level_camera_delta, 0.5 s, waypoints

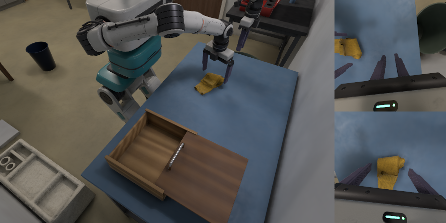R 253 643 766, 9 99 8, 68 0 -73, 128. L 396 569 902, 0 100 0, 59 0 80, 30. Base. Camera 705, 0 78 62, 100 -1 0

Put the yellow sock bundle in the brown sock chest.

R503548501500500500500 L500500500 B500500500
